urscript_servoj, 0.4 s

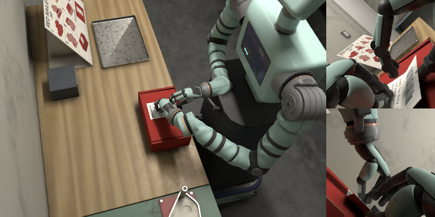R joints 7 18 -70 119 -48 -90 103, 333 -19 104, 77 1 -64, 64 1 77, 19, tips 13 22 104, 18 53 105, 4 53 105. L joints 13 13 -27 113 66 -69 -12, 389 -15 88, 18 -38 -91, -38 82 -43, 0, tips 11 -39 102, 20 -40 105, 3 -41 104. Torso joints 324. Base. Camera 612 659 1216, -18 -50 -85, -97 24 6
servoj([0.1146, 0.3221, -1.2242, 2.0719, -0.8356, -1.5628, 1.7904]) # right
rq_move(196) # right
set_thumb([0.013, 0.022, 0.104]) # right
set_index([0.018, 0.053, 0.105]) # right
set_middle([0.004, 0.053, 0.105]) # right
servoj([0.2242, 0.2269, -0.4657, 1.9640, 1.1534, -1.2059, -0.2064]) # left
rq_move(255) # left
set_thumb([0.011, -0.039, 0.102]) # left
set_index([0.020, -0.040, 0.105]) # left
set_middle([0.003, -0.041, 0.104]) # left
set_torso([0.324])
set_base([0.000, 0.000, 0.0000])

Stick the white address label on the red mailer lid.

servoj([0.0963, 0.3256, -1.2387, 2.0853, -0.8515, -1.5710, 1.7905]) # right
rq_move(197) # right
set_thumb([0.012, 0.023, 0.104]) # right
set_index([0.018, 0.054, 0.105]) # right
servoj([0.2231, 0.2267, -0.4665, 1.9518, 1.1547, -1.2018, -0.2146]) # left
rq_move(253) # left
set_thumb([0.014, -0.059, 0.090]) # left
set_index([0.018, -0.025, 0.097]) # left
set_middle([0.004, -0.033, 0.100]) # left
